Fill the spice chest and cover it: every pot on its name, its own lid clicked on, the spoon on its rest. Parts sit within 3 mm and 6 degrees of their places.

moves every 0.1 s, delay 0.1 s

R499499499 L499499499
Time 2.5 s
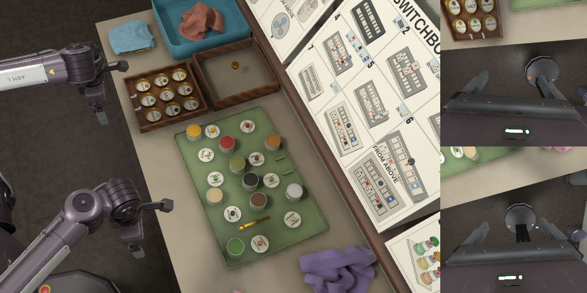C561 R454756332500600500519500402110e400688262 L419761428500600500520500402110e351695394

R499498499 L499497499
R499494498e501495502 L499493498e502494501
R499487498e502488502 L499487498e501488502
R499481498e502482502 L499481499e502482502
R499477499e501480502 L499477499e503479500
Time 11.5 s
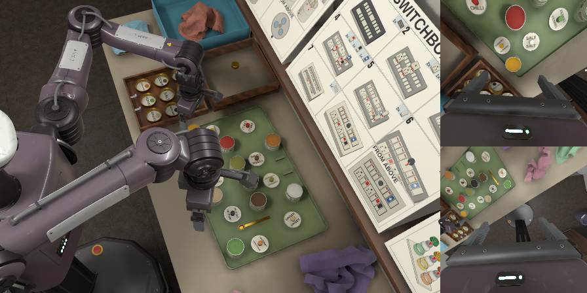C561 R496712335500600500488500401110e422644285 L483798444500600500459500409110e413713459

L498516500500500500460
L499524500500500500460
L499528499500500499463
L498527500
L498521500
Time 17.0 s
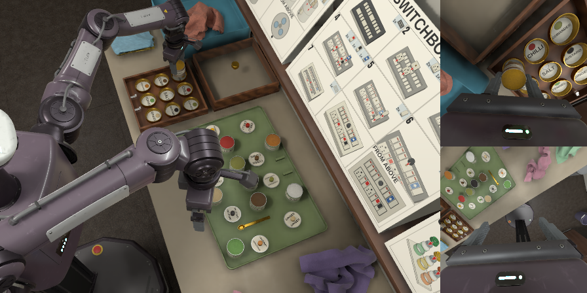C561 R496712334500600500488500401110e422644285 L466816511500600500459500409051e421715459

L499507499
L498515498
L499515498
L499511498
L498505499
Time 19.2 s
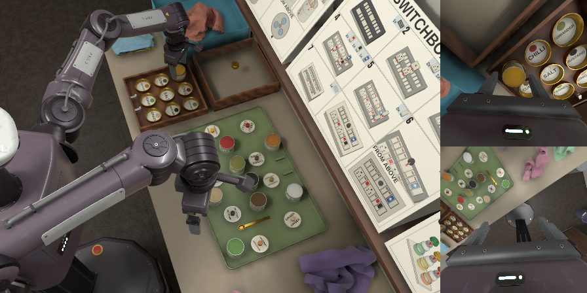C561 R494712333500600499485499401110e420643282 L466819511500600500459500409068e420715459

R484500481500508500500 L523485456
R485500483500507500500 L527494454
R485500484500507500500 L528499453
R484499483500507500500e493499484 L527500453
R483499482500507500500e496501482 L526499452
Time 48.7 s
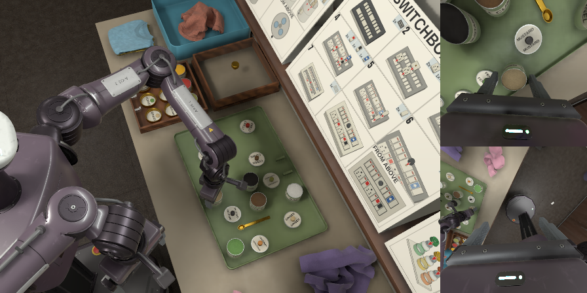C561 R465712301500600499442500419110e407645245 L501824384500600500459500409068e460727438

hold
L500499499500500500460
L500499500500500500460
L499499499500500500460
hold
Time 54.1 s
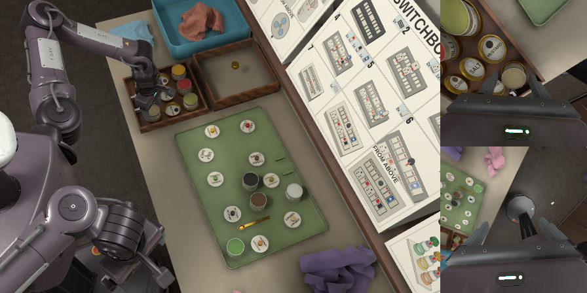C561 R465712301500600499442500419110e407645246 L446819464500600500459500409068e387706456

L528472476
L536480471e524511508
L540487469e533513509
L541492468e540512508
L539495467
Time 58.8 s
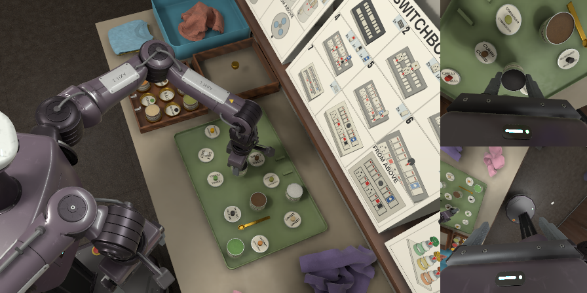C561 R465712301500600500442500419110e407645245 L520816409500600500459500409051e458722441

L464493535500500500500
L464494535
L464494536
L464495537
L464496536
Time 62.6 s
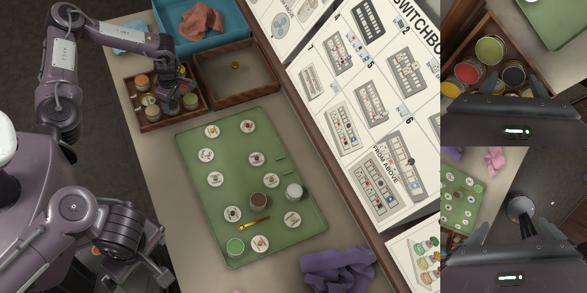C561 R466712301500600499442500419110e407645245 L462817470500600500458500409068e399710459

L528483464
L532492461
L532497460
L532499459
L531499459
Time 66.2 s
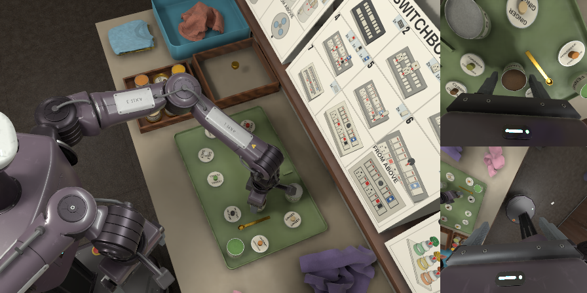C561 R465712300500600500442500419110e407645245 L537824380500600500459500409068e478723413

L499498500500500500460
L499498500500500500460
L499499500500500500460
L499499499500500500490
L495494504500500500490
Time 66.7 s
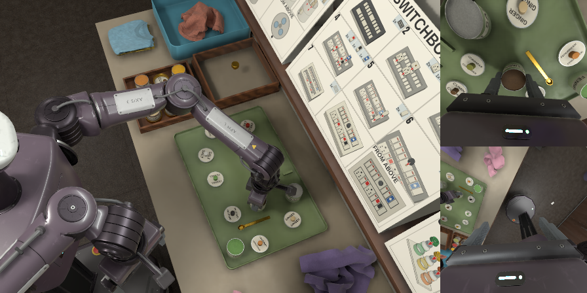C561 R465712300500600500442500419110e407645245 L537824380500600500459500409051e478723413

L489484512500500500490
L482479524
L475479535
L470483541e474488540
L469485542e470488538
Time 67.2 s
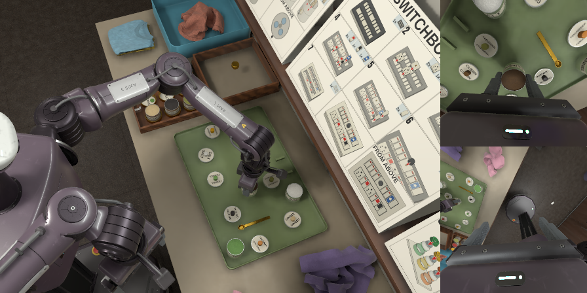C561 R465712300500600500442500419110e407645245 L528816392500600500459500409051e472719426

L469488542e469491534
L469490542
L469491542500500500500
L468492543
L468492543
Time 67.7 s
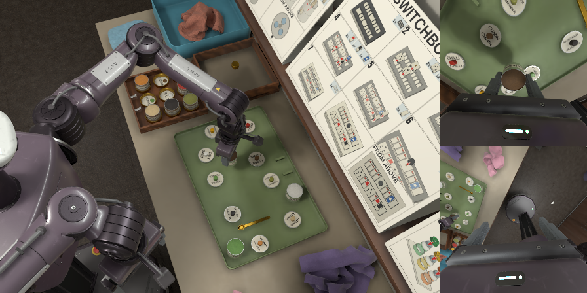C561 R465712301500600500442500419110e408644245 L513811413500600500459500409051e452714446

L469493543
L469494543
L468495542
L468496542
L468496543
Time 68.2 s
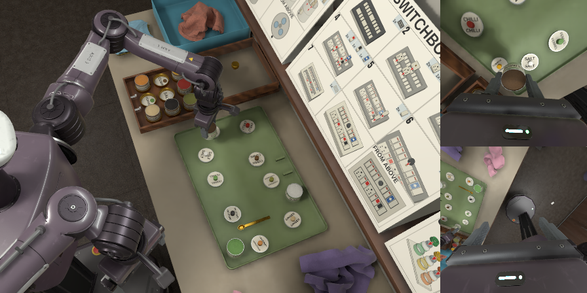C561 R465712301500600500442500419110e407644245 L494808440500600500459500409051e429714457

L468497543e464505504
L468498543e466507502
L469498543
L469499543
L468501543e477497499
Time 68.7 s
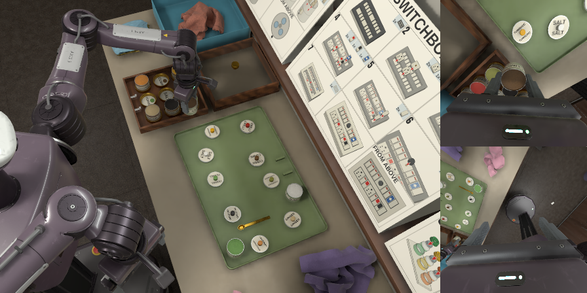C561 R465712301500600500442500419110e407645245 L477807464500600499459500409051e409716459

L468501543e482490499
L468502543e486489499
L469503542e490494499
L469505542
L469508542
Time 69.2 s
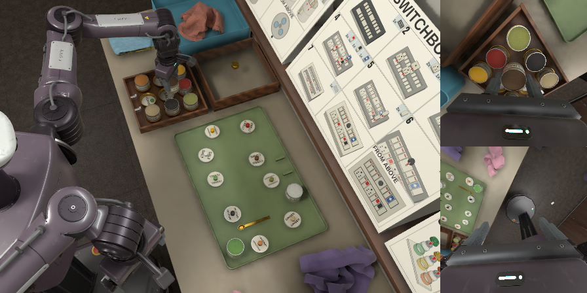C561 R465712300500600500442500419110e407645245 L462809486500600500459500409051e398713459

L472512538
L479516528
L487513517
L494505506
L498500500
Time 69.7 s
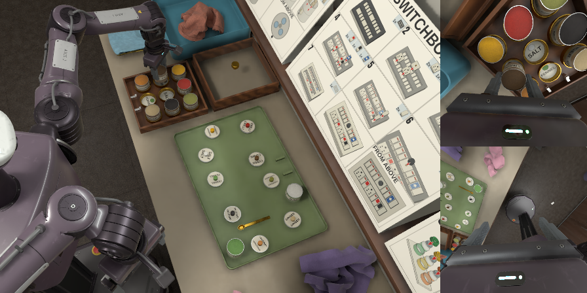C561 R465712301500600500442500419110e407645245 L449816504500600499459500409051e400713459

hold
hold
hold
L499506499
L499514499
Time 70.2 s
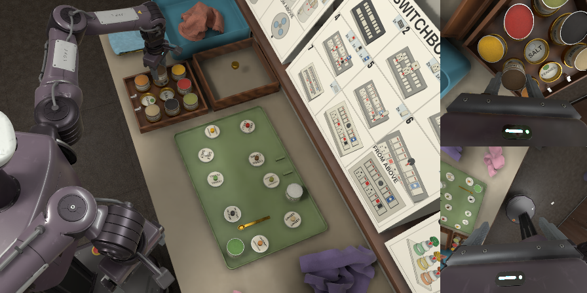C561 R465712301500600500442500419110e407645245 L449817504500600500459500409051e400713459

L499514499
L499511499
L499505499
hold
hold
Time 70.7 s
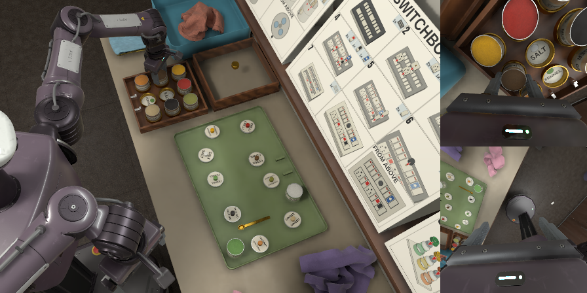C561 R465712300500600500442500419110e407645245 L449823504500600500459500409051e403714459

L499499499
L499499499500500500517
hold
hold
hold
hold
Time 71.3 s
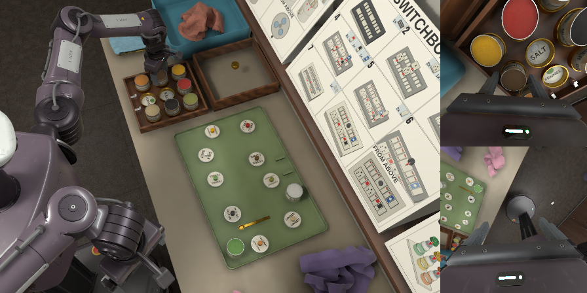C561 R465712301500600500442500419110e407645245 L449823504500600500459500409068e403714459

L499499499
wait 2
L500485498500500499500
L504470495
L512465485499500498500e486499499
L522468474498500497500
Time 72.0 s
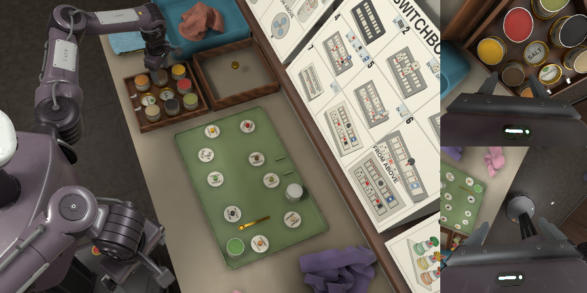C561 R465712301500600499442500419110e407645245 L451815503501600500459500409068e400712459

L531477467498500497500
L535487464498500497500
L537493463499500497500
L536496462499500497500
L536498462498500497500
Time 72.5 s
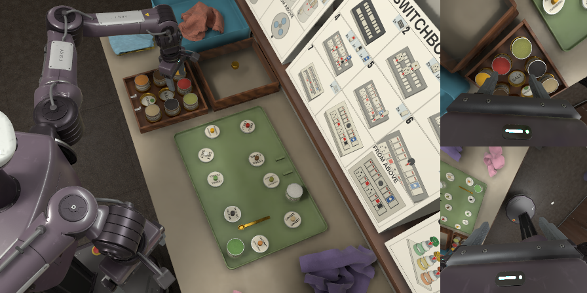C561 R466712301500600500442500419110e407645245 L469806485507600497459500409068e399713459

L536499462498500497500
L536499462498500496500
L536499462499500496500
L536499462499501497500
L536499462498501497500
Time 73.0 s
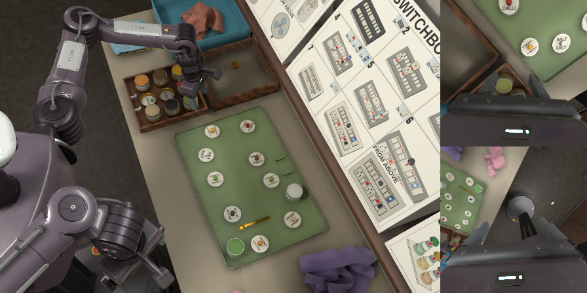C561 R465712301500600500442500419110e407645245 L490806464513599495459500409068e409714459

L536498462498500497500
L536498462499500496500
L536499462499500496500
L536499463499500497500
L536499463498500497500
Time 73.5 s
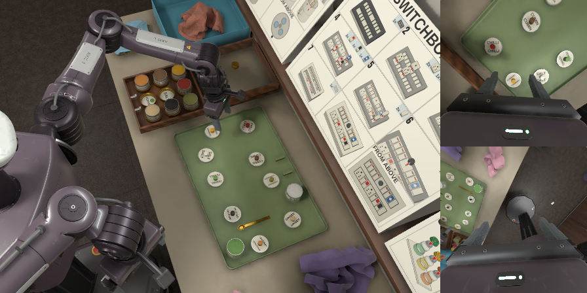C561 R465712301500600499442500419110e407645245 L510806443519598492459500409068e425715458

L536499462498500496500e534500489
L536498462499500496500e536498487
L536497462499500497500
L536498462499500497500
L536499462499500496500
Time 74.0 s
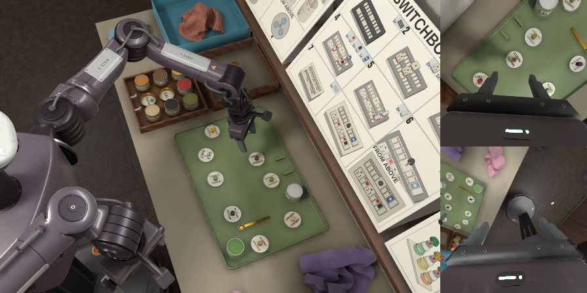C561 R465712300500600500442500419110e407645245 L531806423524596489459500409068e444716451

L535500462499500496500
L535500462498500497500
L536501463498500497500
L536503463499500496500
L535506463499500496500e530507464
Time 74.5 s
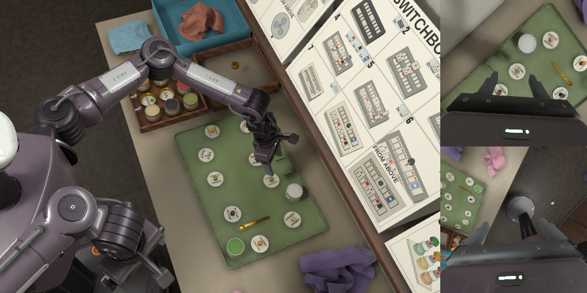C561 R465712301500600499442500419110e407645245 L550807405529595486459499409068e462718437

L533510464499500497500e530508459
L527514471499500497500
L518516479
L508510490
hold
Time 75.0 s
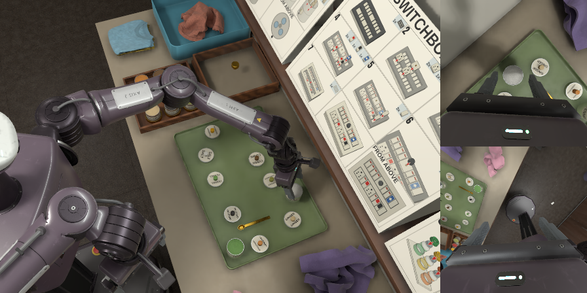C561 R466712300500600500442500419110e407645245 L567815387533593484459500409068e475723419

hold
hold
hold
hold
L498512500
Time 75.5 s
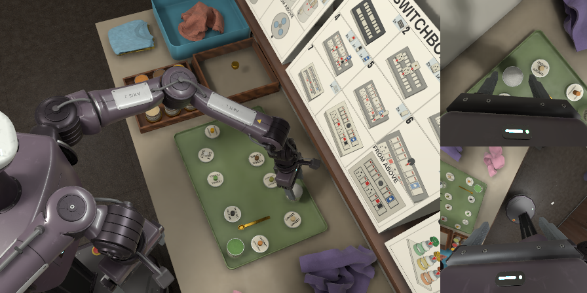C561 R465712301500600500442500419110e407645245 L567814387534593484459500409068e475724418

L497523502
L497523502
L499515500500500499500
L499507499
hold
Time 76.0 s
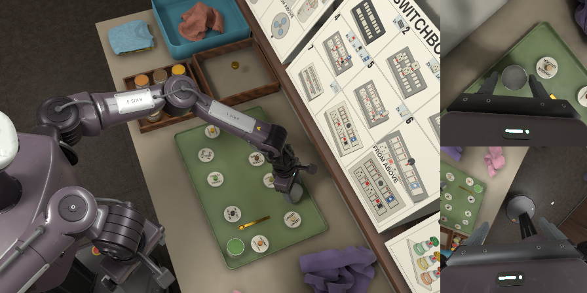C561 R466712301500600500442500419110e407645245 L567824388534593484459500409068e476729415

L498498499
hold
L498498500500500500460
L499498500500500500460
L499499499500500500460
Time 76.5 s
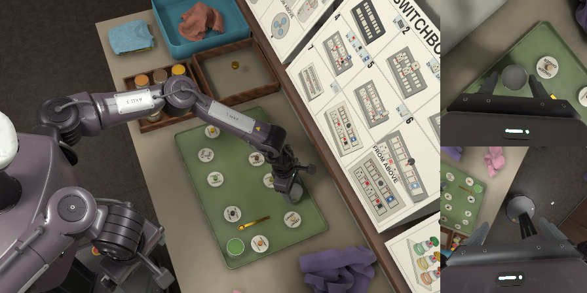C561 R465712300500600500442500419110e407645245 L567824388534593484459500409068e476729416

hold
L498499499500500500460
L498498499500500500490
L497497501500500500490
L491488506501500500490
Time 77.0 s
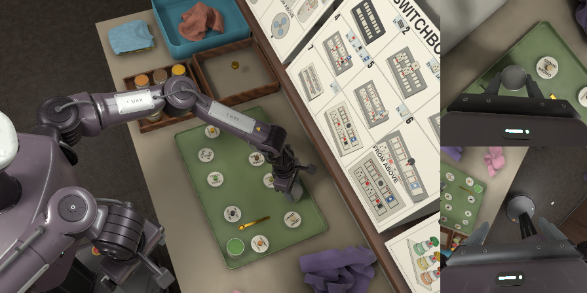C561 R465712300500600500442500419110e407645245 L567824388534593484459500409051e476729415

L483479513
L473476523e480484537
L464478531e471483543
L460483533499500500500e468486541
L460486534
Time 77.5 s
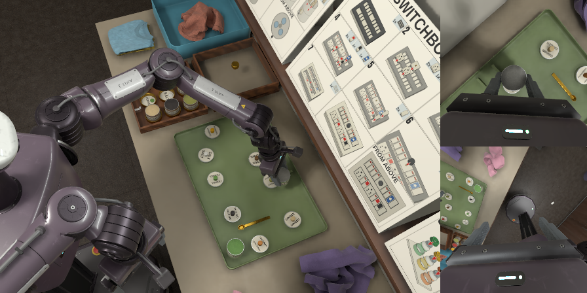C561 R465712300500600500442500419110e407645245 L556815398534593485459501409051e466722432

L460488534
L460489534
L460491534
L459492535
L459493535
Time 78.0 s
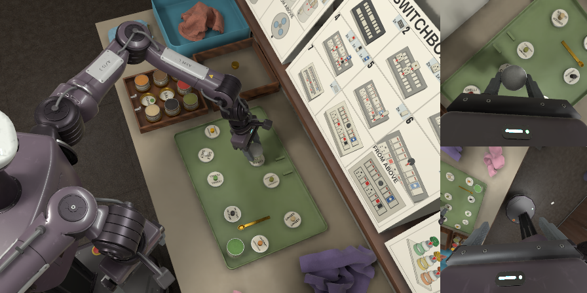C561 R465712301500600500442500419110e407645245 L532809419535593485459500409051e444718451

L459494535
L460495535
L459495535
L459496534
L459496535
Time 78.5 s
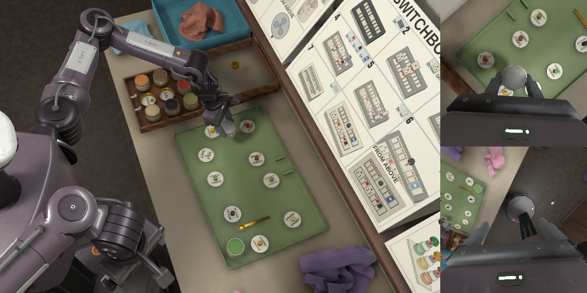C561 R465712301500600500442500419110e407645245 L510806439534593485459500409051e419715459

L459497535e462497501
L460497535e463498499
L460497535
L459498535
L459499535
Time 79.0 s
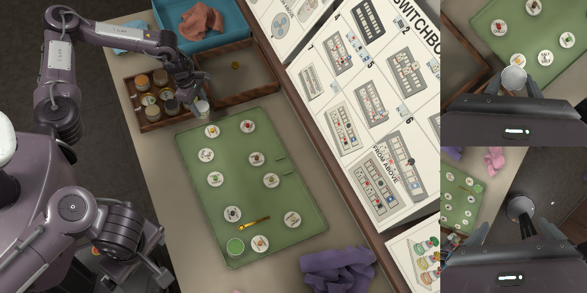C561 R465712301500600500442500419110e407645245 L490805457534593485459500409051e397712458

L459500535
L459501535e478495494
L459504535e484498494
L461508534
L463513532
